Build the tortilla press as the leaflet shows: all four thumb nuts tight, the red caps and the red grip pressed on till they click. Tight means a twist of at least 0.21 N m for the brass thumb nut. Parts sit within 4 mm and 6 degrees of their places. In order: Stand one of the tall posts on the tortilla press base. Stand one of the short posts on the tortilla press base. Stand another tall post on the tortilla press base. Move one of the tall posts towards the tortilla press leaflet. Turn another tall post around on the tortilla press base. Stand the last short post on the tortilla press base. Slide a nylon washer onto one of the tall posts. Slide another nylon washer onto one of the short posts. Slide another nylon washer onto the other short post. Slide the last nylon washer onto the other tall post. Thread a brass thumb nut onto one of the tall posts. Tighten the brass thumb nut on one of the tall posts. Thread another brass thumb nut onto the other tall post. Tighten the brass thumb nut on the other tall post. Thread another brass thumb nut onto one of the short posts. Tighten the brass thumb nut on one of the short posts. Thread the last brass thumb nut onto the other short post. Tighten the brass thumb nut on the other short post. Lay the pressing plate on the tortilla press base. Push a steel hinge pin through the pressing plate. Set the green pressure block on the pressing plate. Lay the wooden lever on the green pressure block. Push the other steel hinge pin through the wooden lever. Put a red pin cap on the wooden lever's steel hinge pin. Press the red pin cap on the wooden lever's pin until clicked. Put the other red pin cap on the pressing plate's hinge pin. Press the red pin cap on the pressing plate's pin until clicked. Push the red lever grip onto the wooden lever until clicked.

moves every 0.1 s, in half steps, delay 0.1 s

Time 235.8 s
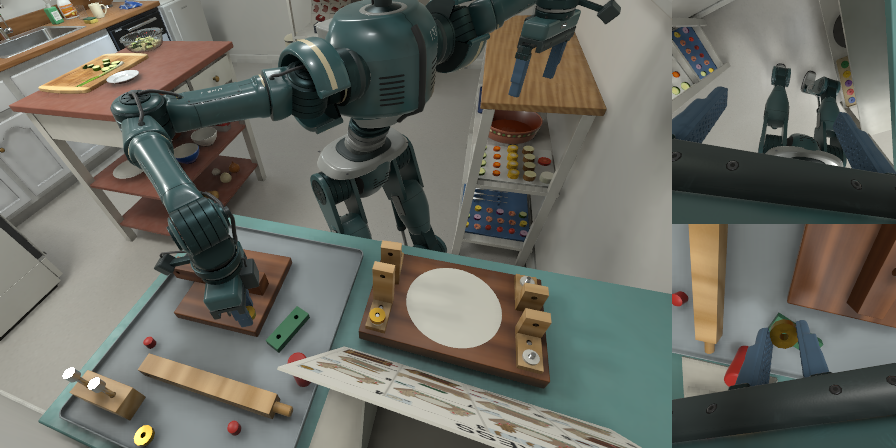C545 R451631326499600498476501597026e408569386 L595585427500600499420500441110e640543485

R596500496500464500500
R594500495500464500500
R593500492500464500500
R594498490501464498500
R595498489500464500500
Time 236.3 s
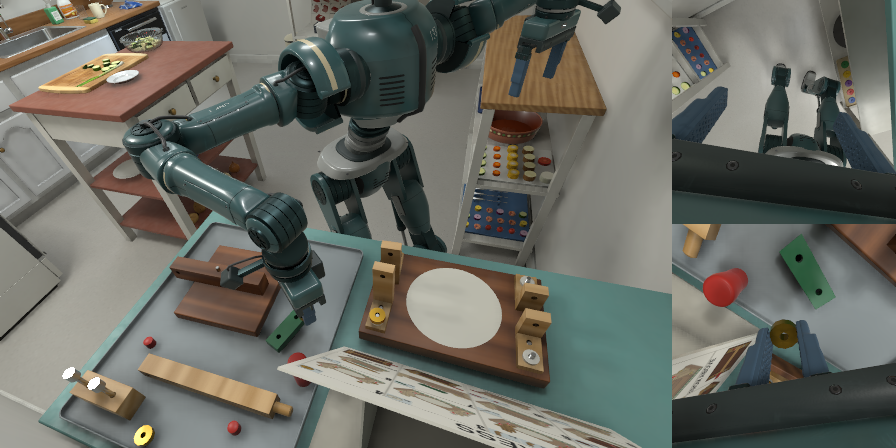C545 R478631325499600499443501582026e420576369 L595585427500600499420500441110e640543485

R594500486498464499500
R594500486498464499500
R593500483498462499500
R593498483498462499500
R593500483500464500500
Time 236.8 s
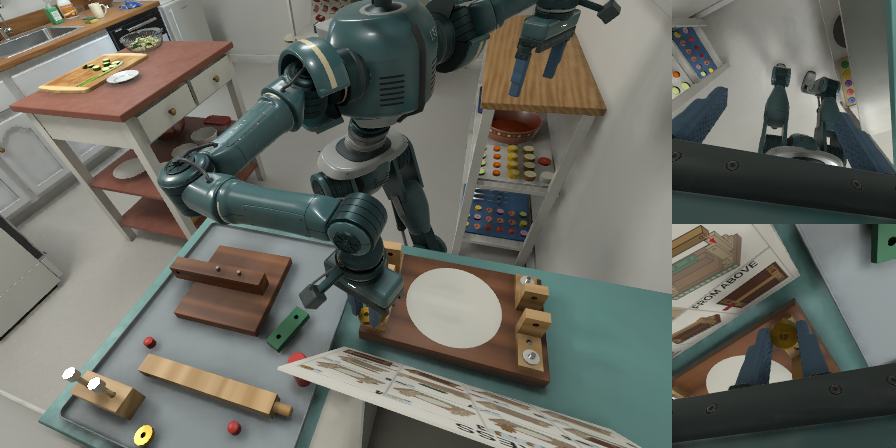C545 R504631321501600498418501558026e439584355 L595585427500600499420500441110e640543485

R593500483500464500500e584508461
R595498480498464499500e586502466
R594496477498464499500
R592498476498464499500
R591498473498464499500
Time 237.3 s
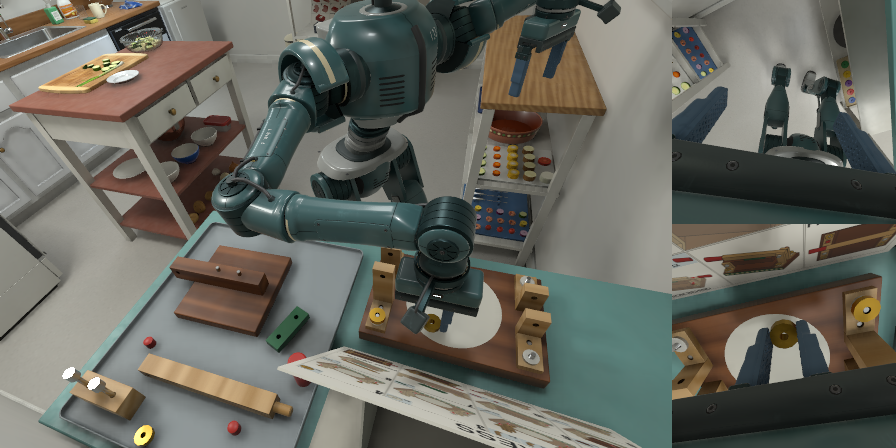C545 R530631316501600499404501526026e464585346 L595585427500600499420500441110e640543485

R592498472498462499500
R592498472498462499500
R593500470498464499500
R588506470496466498500
R567514477496474498500
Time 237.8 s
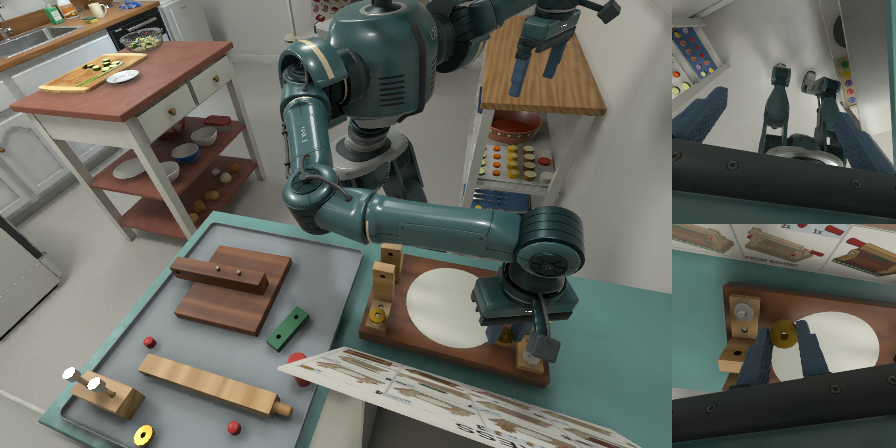C545 R555631308501600500400501491026e493583347 L595585427500600499420500441110e640543485

R540518486498484499500
R517514493498492499500
hold
hold
R500500500
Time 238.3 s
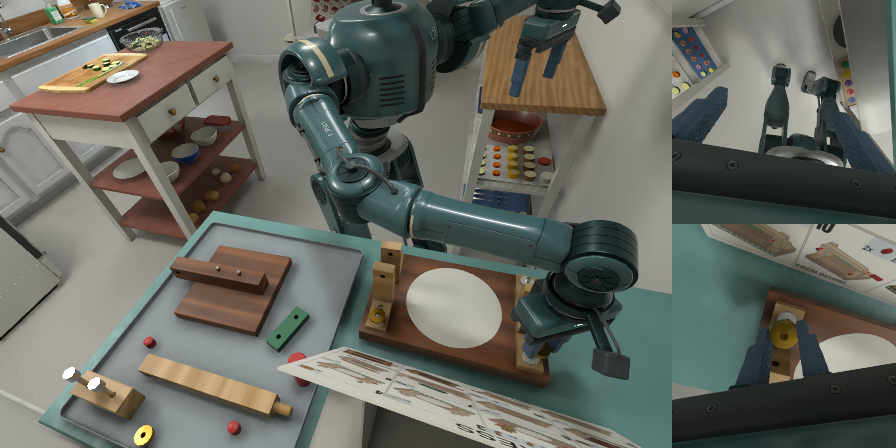C545 R563634306501600499402501480026e500583348 L595585427500600499420500441110e640544485

hold
R500504500503500504500
R497510501504500504500
R497510501503500504500
R497512501
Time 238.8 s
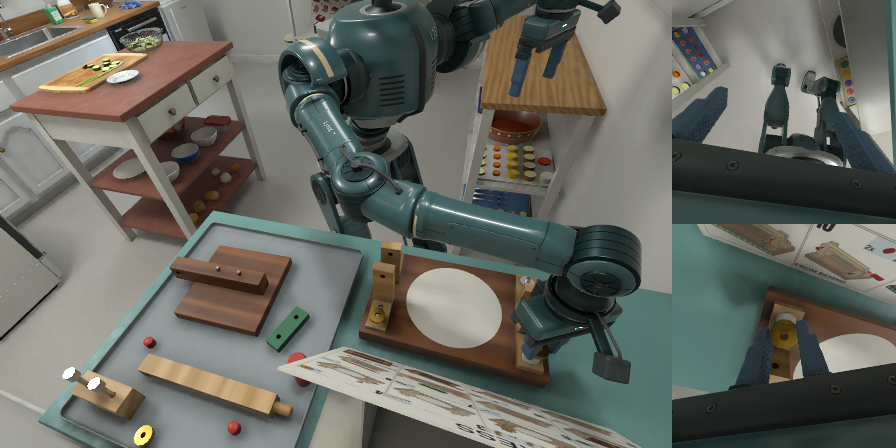C545 R563635306499600501402499480026e502583349 L595585427500600499420500441110e640544485

R499512502
R500512500
R500510500
R500510500
R500510500
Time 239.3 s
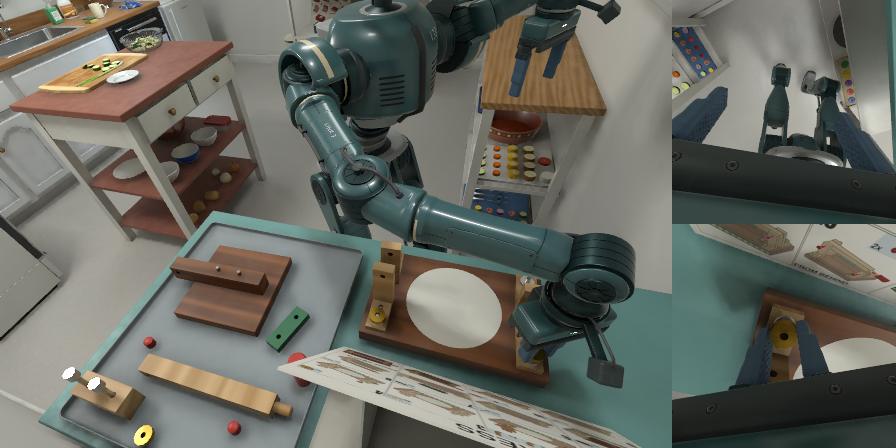C545 R562638306499600501402499480026e502584349 L595585427500600499420500441110e640544485

R500512500
R500500500
hold
hold
hold
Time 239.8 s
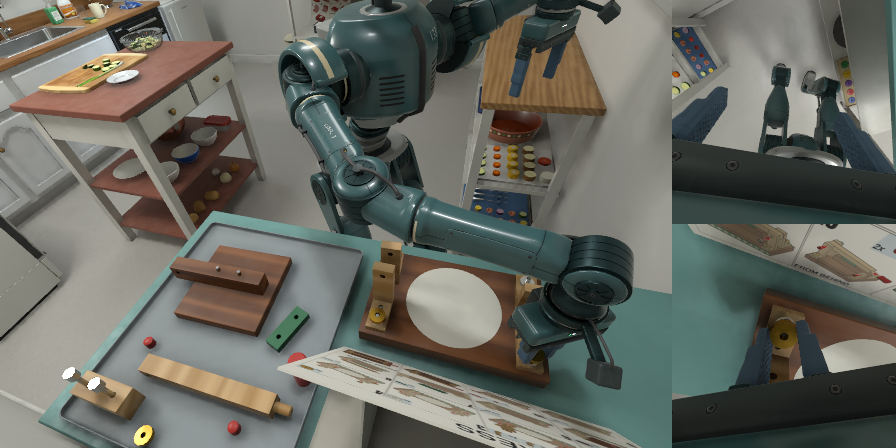C545 R563639306499600501402499480026e502584349 L595585427500600499420500441110e640544485

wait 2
R500500500502546501504
R500500500502590501500
R500500500503604499500
R500500500503606499500
R500500500503606499500
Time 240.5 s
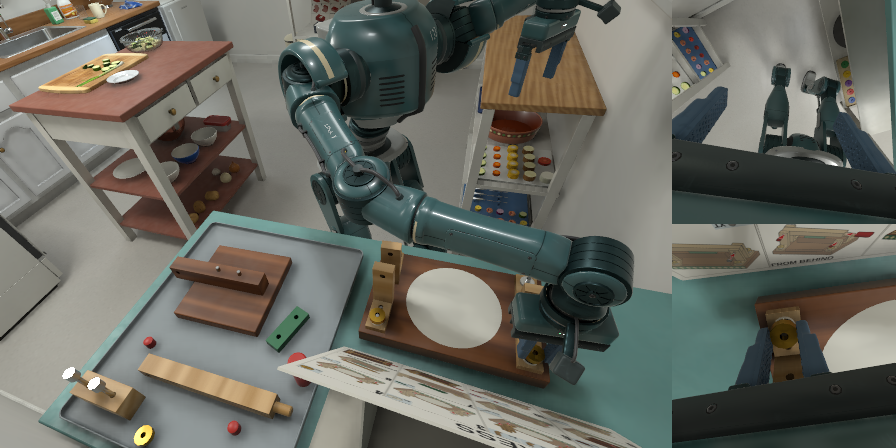C545 R562639306500600502409499542026e502585349 L595585427500600499420500441110e640544485

R500500500502606501500
R500500500502606501500
R500500500503606499500
R500500500503606499500
R502500501502606501500
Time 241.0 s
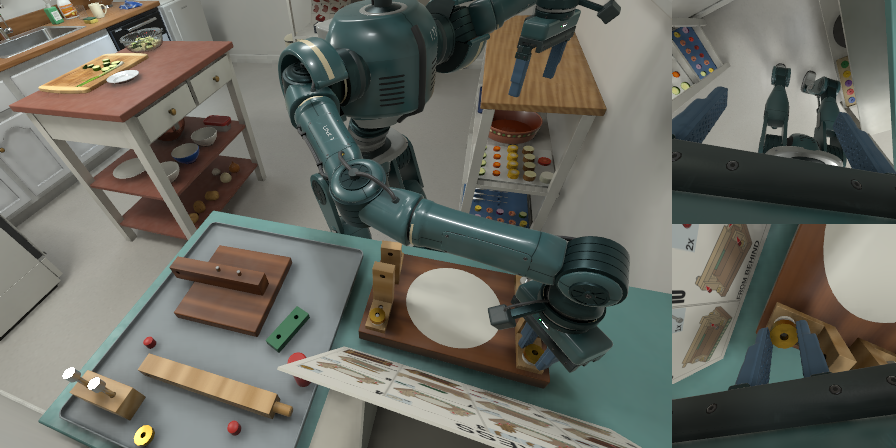C545 R562639306502600501487499599026e500586349 L595585427500600499420500441110e640544485

R502500501502606501500
R502500501503606499500
R502500501503606499500e501512503
R502500501503606499500
R502500501503606499500
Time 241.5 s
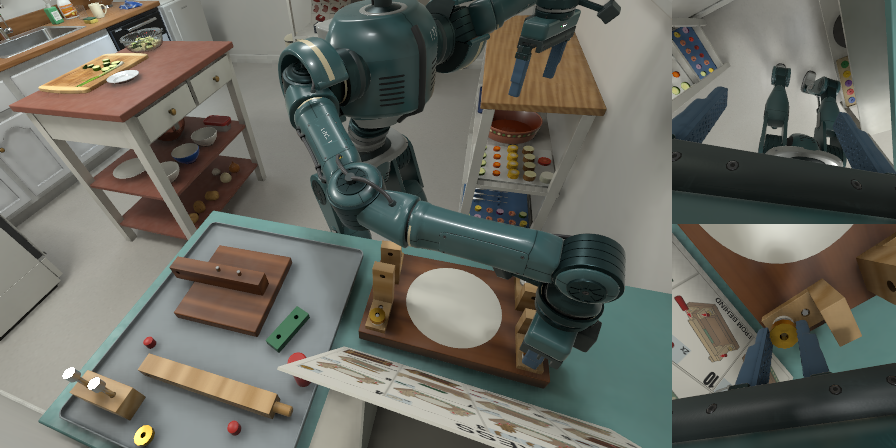C545 R562639306501600499577499564026e500588349 L595585427500600499420500441110e640543485

R502500501503606499500
R502500501503606499500
R502500501503606499500
R502500501503606499500
R503500499501606498500
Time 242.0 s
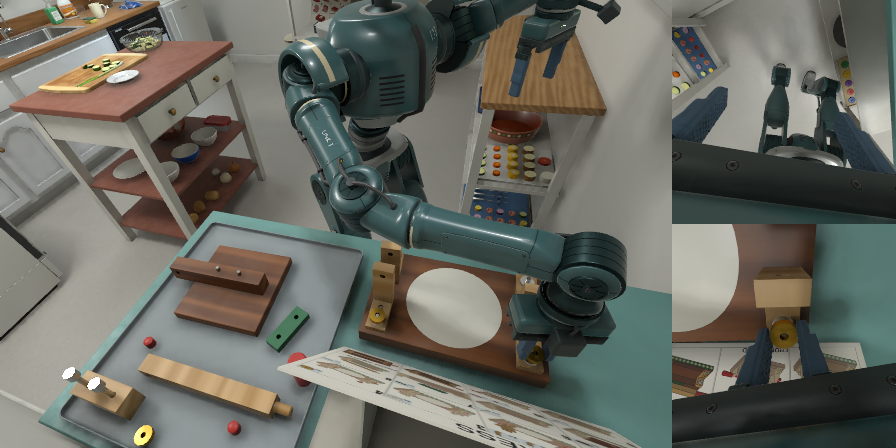C545 R563639306500600498595500469026e501589350 L595585427500600499420500441110e640543485

R501500498501606498500
R501500498503606499500
R501500498503606499500
R501500498501606498500
R501500498500606500500e509508504
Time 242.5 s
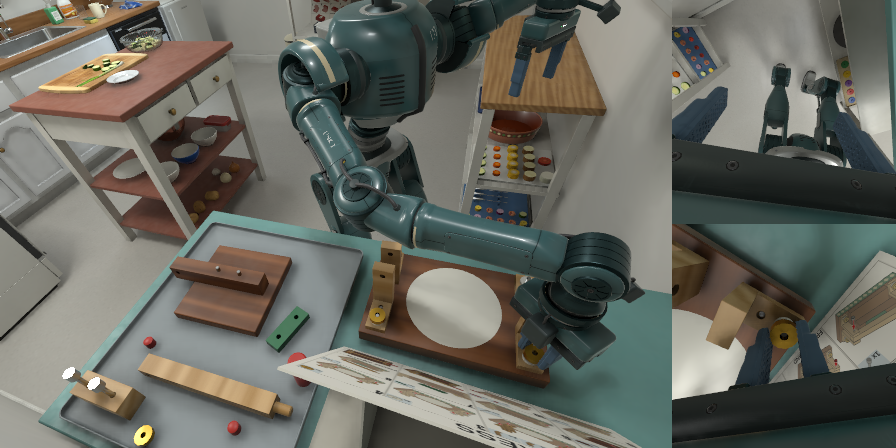C545 R563639306499600499525499403026e503590351 L595585427500600499420500441110e640543485

R501500498502598501510
R501500498501562498508
hold
hold
hold
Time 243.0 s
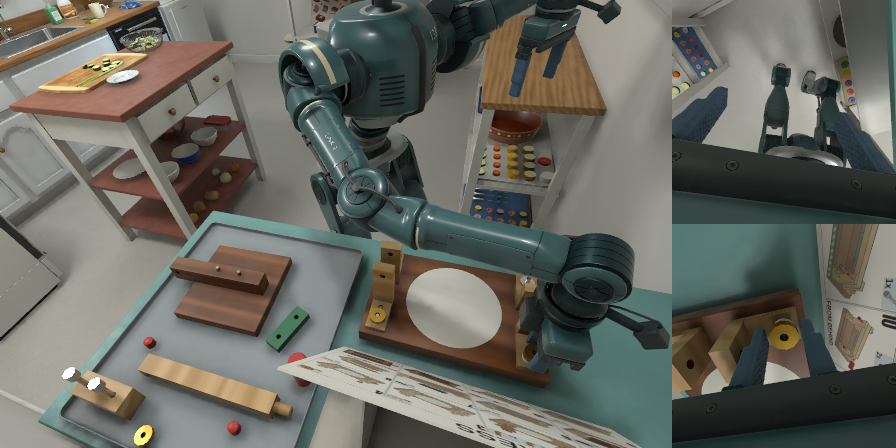C545 R563639306499600499468499405034e504591351 L595585427500600499420500441110e640544485

hold
R499500502499458502500
R499500502499414502500
R500500500500398500500
R502500501498396499500
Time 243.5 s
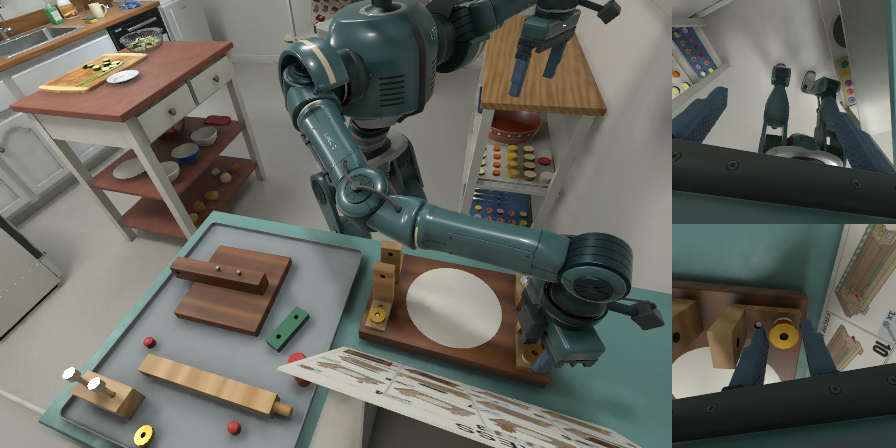C545 R563639306499600499519499402034e503591351 L595585427500600499420500441110e640544485

R500500500498396499500
R500500500497398501500
R500500500497398501500
R499500502500396500500
R499500502500398500500
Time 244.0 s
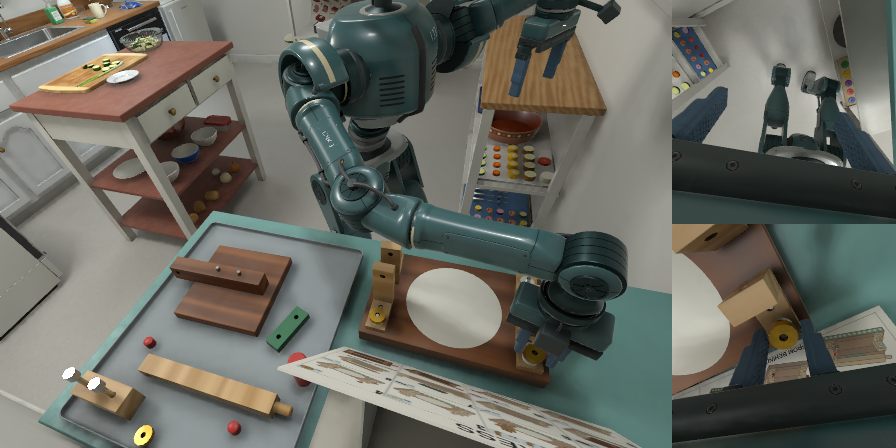C545 R563639307500600498592499461034e501589350 L595585427500600499420500441110e640544485

R500500500497398501500
R500500500498398499500
R500500500498396499500
R498500499498396499500
R500500500497398501500
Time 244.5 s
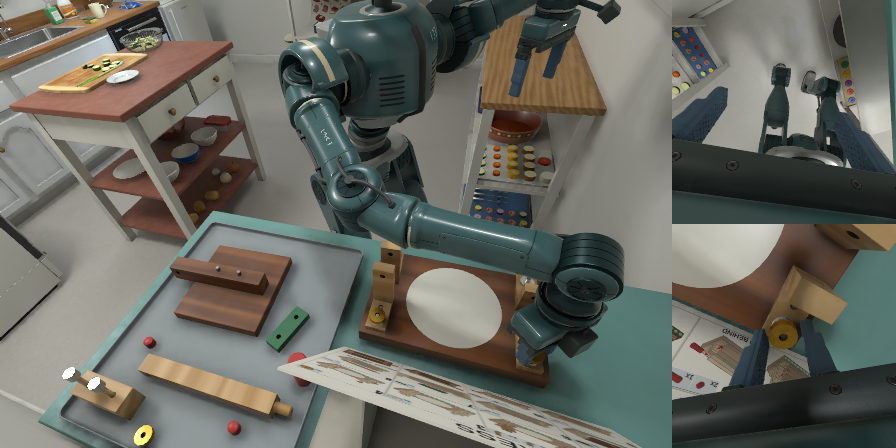C545 R563639307502600499584499555034e500588349 L595585427500600499420500441110e640544485

R500500500497398501500
R500498500500396500500
R498500499500398500500
R500500500498398499500
R500500500497396501500
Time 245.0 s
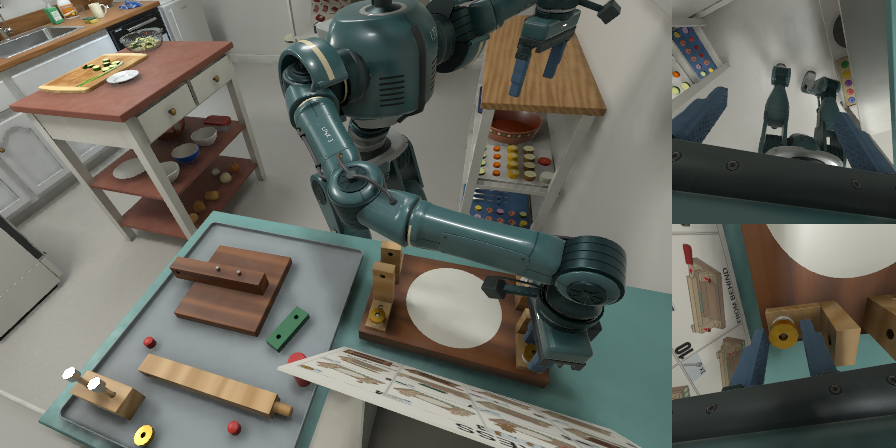C545 R562639307502600501492499600034e500586349 L595585427500600499420500441110e640544485

R500500500497396501500
R502500501498398499500
R500500500500398500500
R500500500499396502500
R500500500497404501500
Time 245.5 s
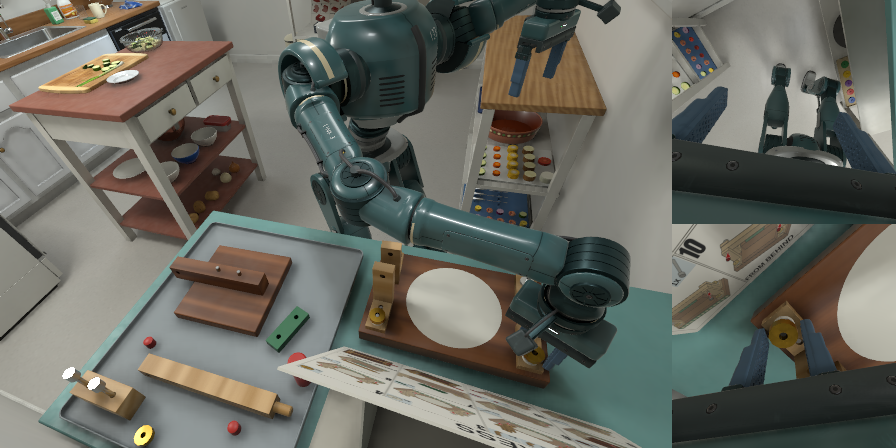C545 R563639307500600502418499557034e502585349 L595585427500600499420500441110e640544485

R499500497498440499500
hold
R500500500
R502500501500500500486
R500500500
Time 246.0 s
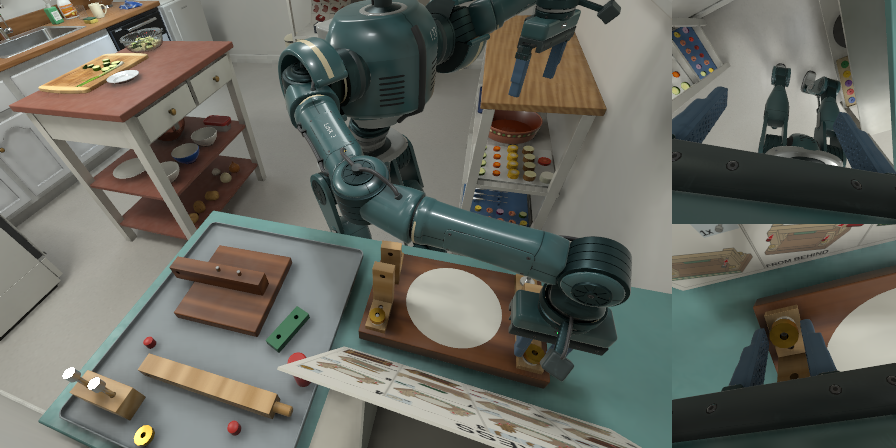C545 R563639306500600501406499533033e501584349 L595585427500600499420500441110e640544485

hold
hold
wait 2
R500500500502544501504
R500500500502588501500e498512504
R500500500500602500500
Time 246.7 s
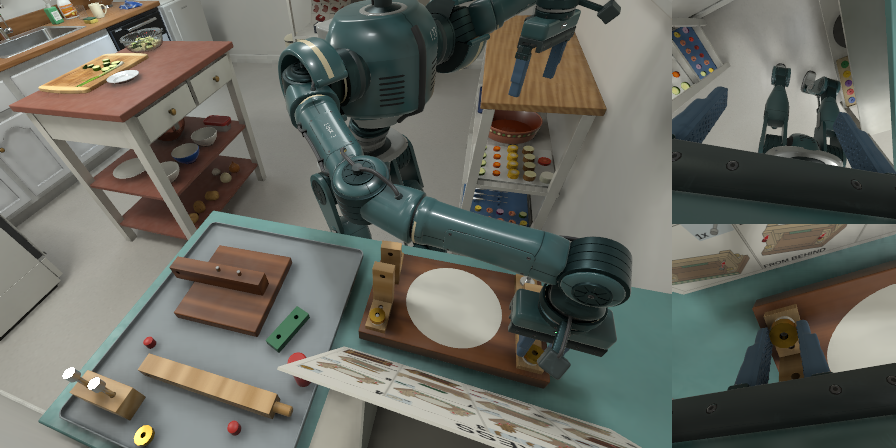C545 R562639306500600502416499554027e502585349 L595585427500600499420500441110e640544485

R500500500501602498500
R502500501503602499500
R502500501503604499500
R502500501503604499500
R502500501503602499500
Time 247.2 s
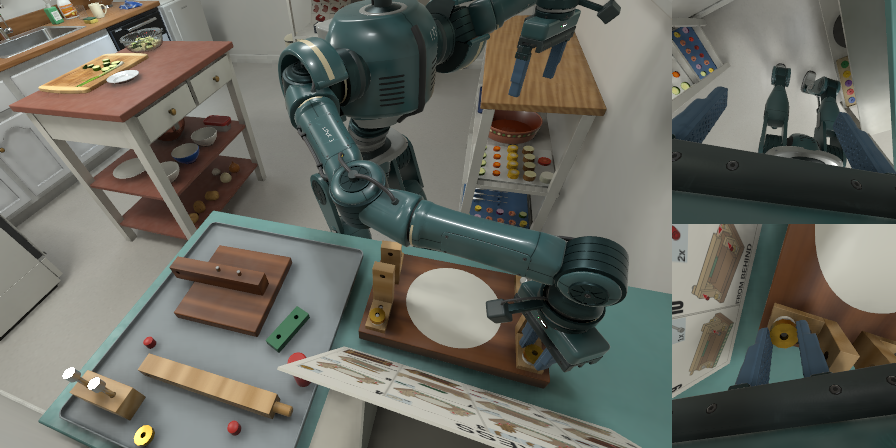C545 R562639306501600501497499600026e500587349 L595585427500600499420500441110e640544485

R502500501503602499500
R502500501503604499500
R502500501503604499500
R502500501503602499500
R502500501503602499500
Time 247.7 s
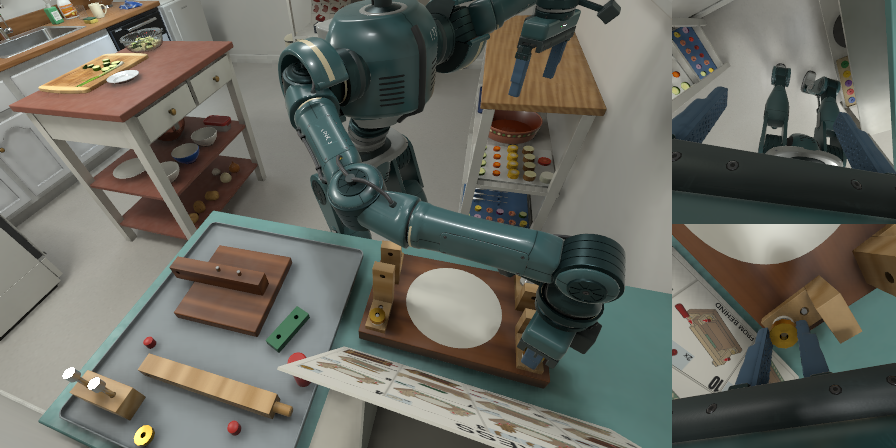C545 R562639306501600499581500558026e500588349 L595585427500600499420500441110e640544485

R502502501503604499500
R502502501501604498500
R500502500501602498500
R500502500501602498500
R500502500503604499500e506512505
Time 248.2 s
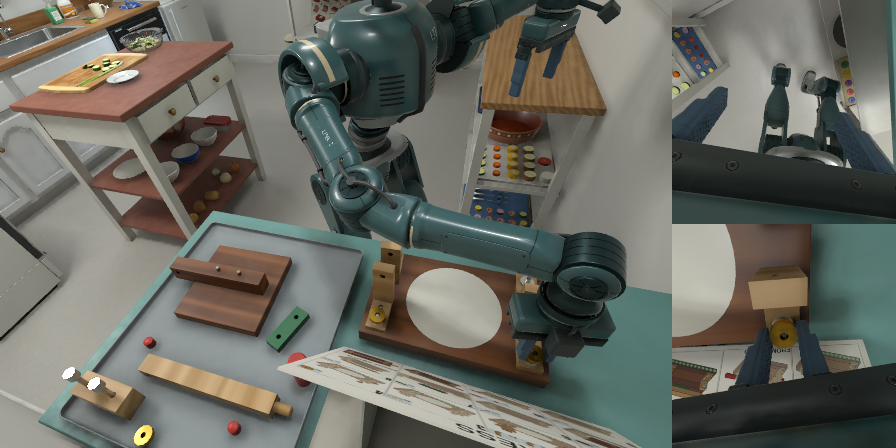C545 R562639306500600498594499465026e501589350 L595585427500600499420500441110e640544485

R500502500503604499500
R500502500501602498500
R500502500501602498500
R500502500503604499500
R500502500503604499500
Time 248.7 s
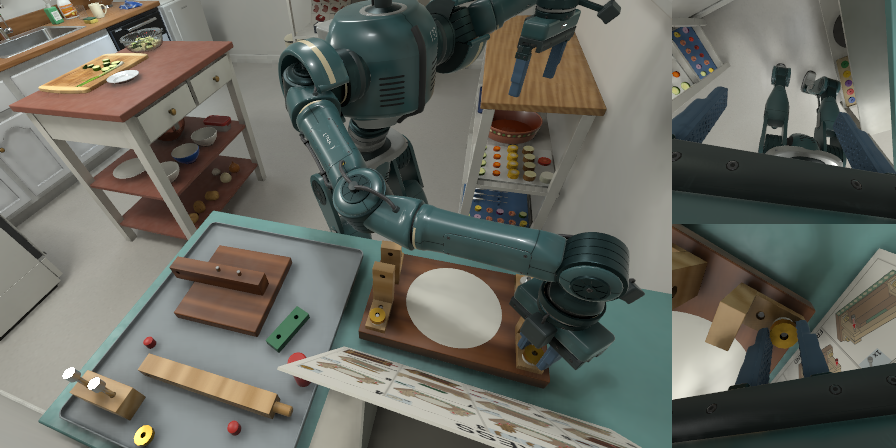C545 R562639306499600498523499403026e503591351 L595585427500600499420500441110e640544485

R500502500503596499510
R500502500503560499508
hold
R500498500500502500500
hold
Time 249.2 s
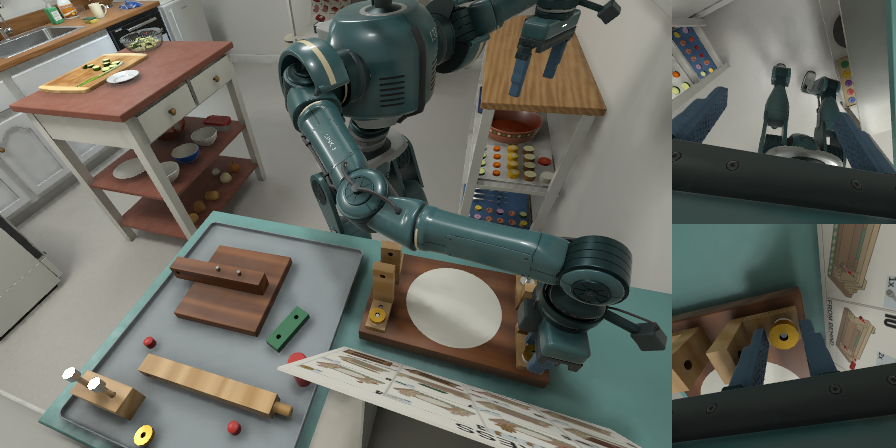C545 R562640306498600500468499405034e504592351 L595585427500600499420500441110e640544485

hold
hold
R500500500500456500500
R500500500498410499500
R500500500498394499500
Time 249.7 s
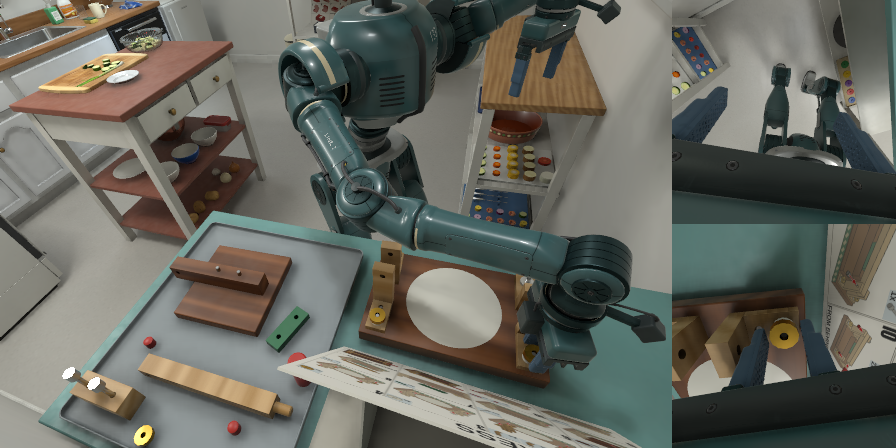C545 R563639306499600499501499400034e503591351 L595585427500600499420500441110e640544485

R500500500497394501500
R500500500497394501500
R500500500497394501500
R500500500500394500500
R500500500500394500500
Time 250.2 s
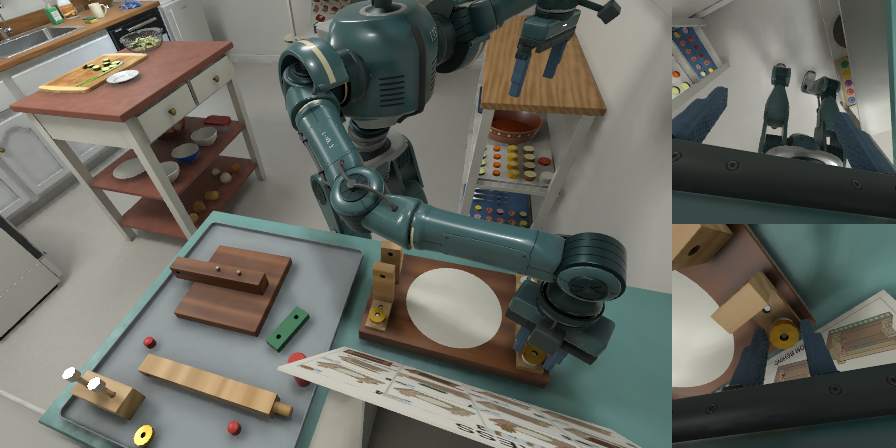C545 R563639306500600498585499447034e501590350 L595585427500600499420500441110e640544485

R500500500498394499500
R500500500498394499500
R500500500497394501500
R500500500497394501500
R502500501498394499500
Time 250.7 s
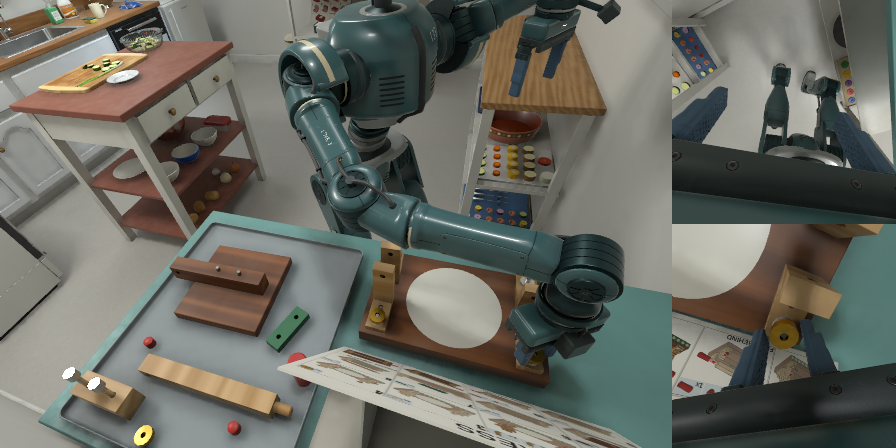C545 R563640307501600499590499544034e500588349 L595585427500600499420500441110e640544485

R500500500498394499500
R500498500498394499500
R500500500497394501500
R500500500499394502500
R500500500499394502500
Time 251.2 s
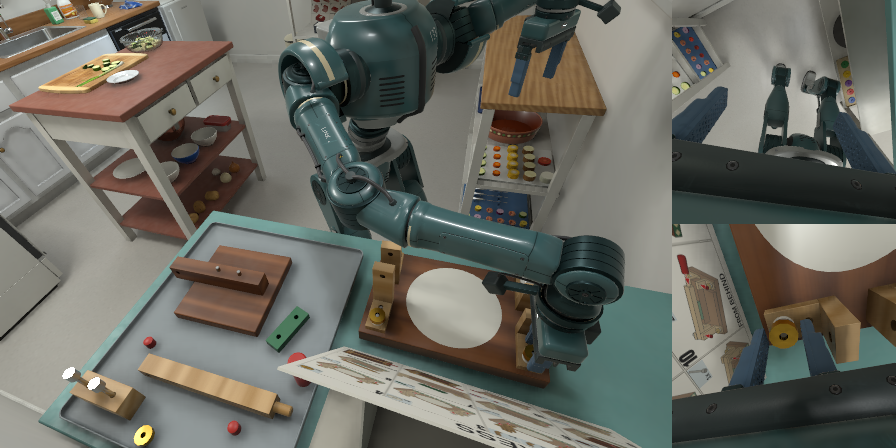C545 R563639307501600501511499599034e500586349 L595585427500600499420500441110e640544485

R500500500498396499500
R500500500498396499500
R500500500498394499500
R500500500500394500500
R500500500499394502500
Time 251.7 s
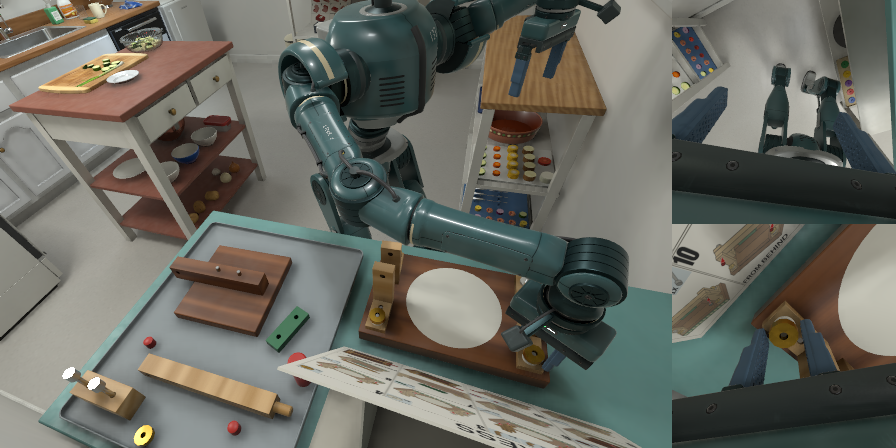C545 R563639307501600502422499563034e501585349 L595585427500600499420500441110e640544485

R500500500497400501500
R500500500498438499500
R498500499500480500500
hold
R500500500500500500486
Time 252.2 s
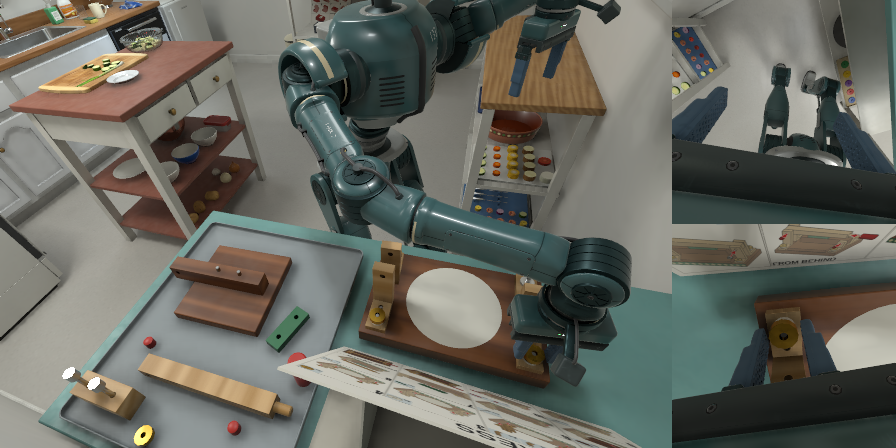C545 R562640306499600502402499520034e502584349 L595585427500600499420500441110e640544485

hold
hold
R500500500
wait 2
R500500500500546500500
R500500500502590501500e501510503
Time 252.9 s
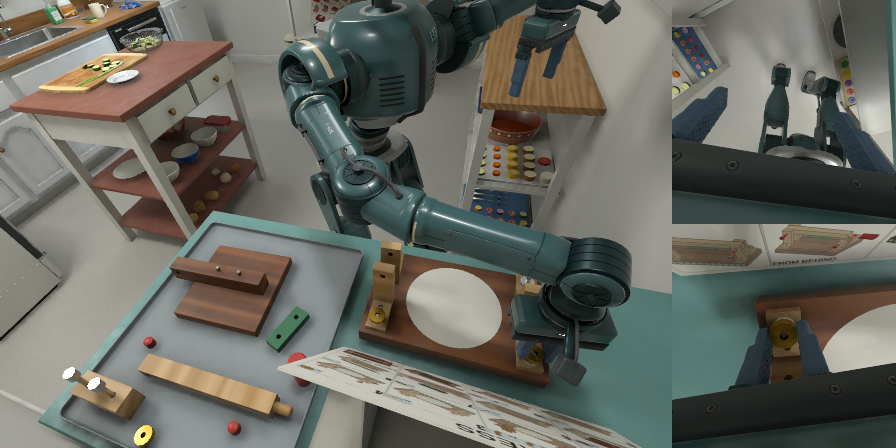C545 R563639306500600502403499524026e501584349 L595585427500600499420500441110e640544485

R500500500503604499500
R500500500503606499500
R500500500503606499500
R499500502502606501500
R499500502502606501500
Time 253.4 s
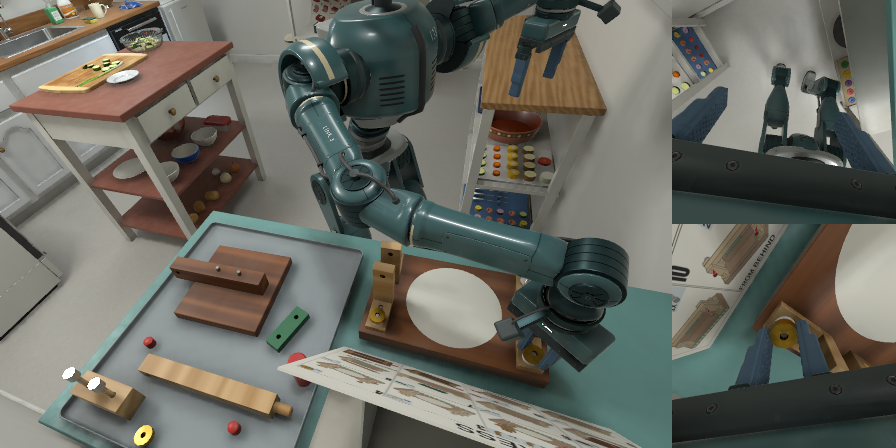C545 R563640306501600501467499594026e501586349 L595585427500600499420500441110e640544485

R501500503503606499500
R501500503503606499500
R501500503503606499500
R501500503504606500500
R501500503504606500500
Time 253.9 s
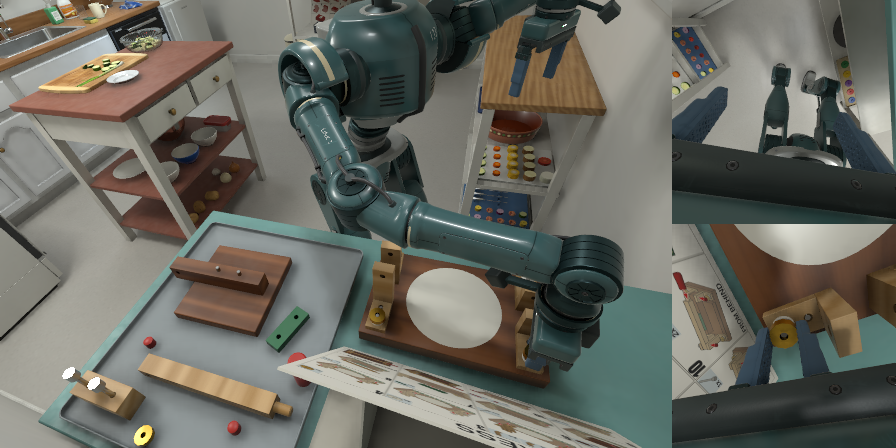C545 R563640306501600499562500578026e500588349 L595585427500600499420500441110e640544485

R501500503503606499500
R501500503503606499500
R502500501504606497500
R502500501504606497500e504512504
R502502501501606498500
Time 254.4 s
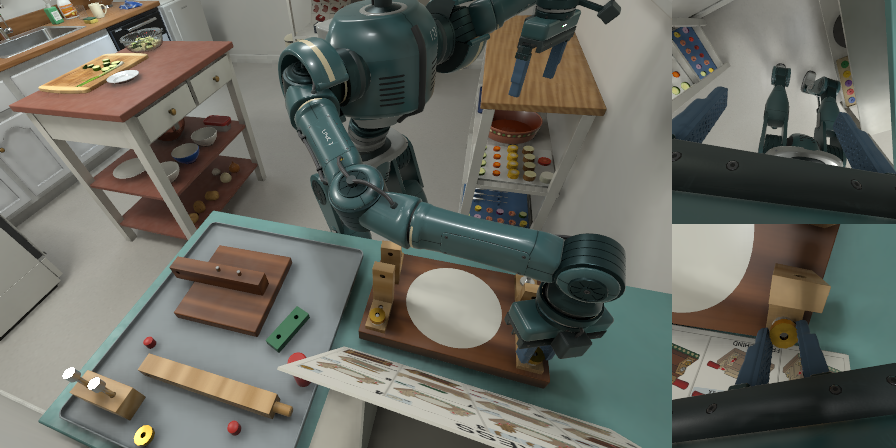C545 R562640306500600498599500489026e501589350 L595585427500600499420500441110e640544485

R502502501501606498500
R502502501501606498500
R502502501503606499500
R502502501503606499500
R502502501501606498500
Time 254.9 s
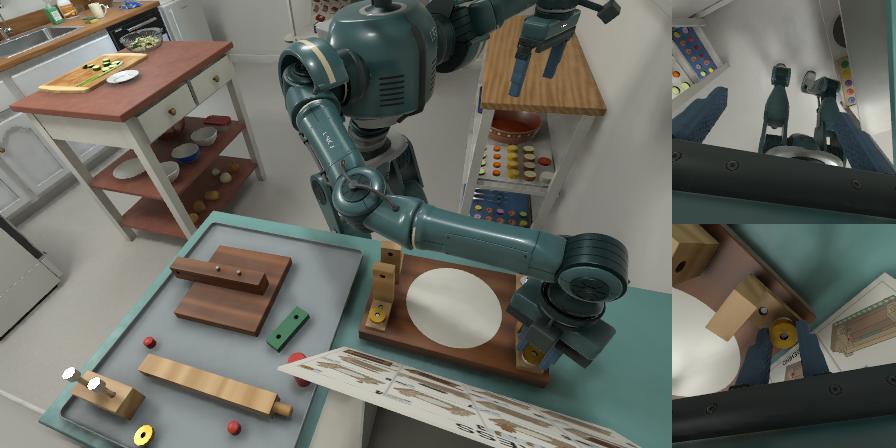C545 R562640306498600498544499410026e503591351 L595585427500600499420500441110e640544485

R502502501501606498500
R502502501503600499510
R502502501503562499508
R500500500501522498500
hold
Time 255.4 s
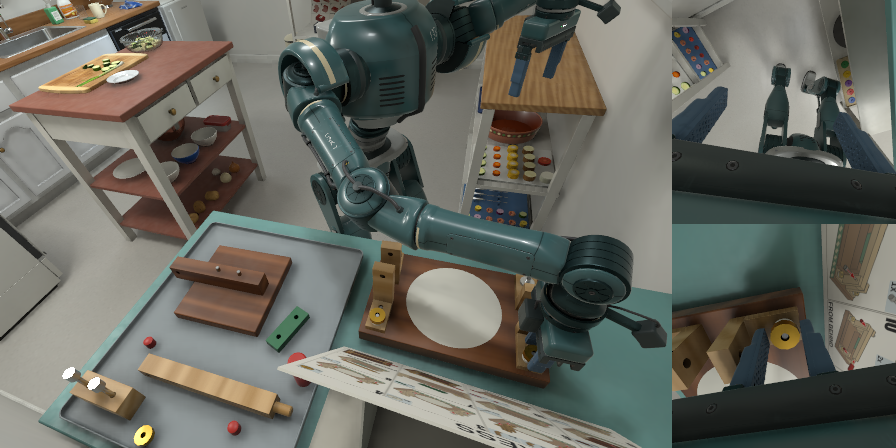C545 R563640307498600500468499405034e504591351 L595585427500600499420500441110e640544485

hold
hold
hold
R501500498500456500500
R500500500497412501500
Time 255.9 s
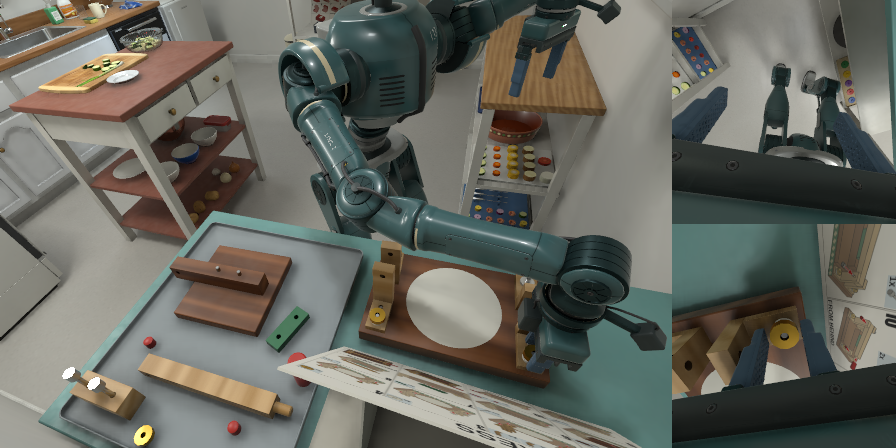C545 R563640306499600500480499402034e503591351 L595585427500600499420500441110e640544485

R500500500497398501500
R500500500500398500500
R500500500500396500500
R500500500498396499500
R500500500498398499500
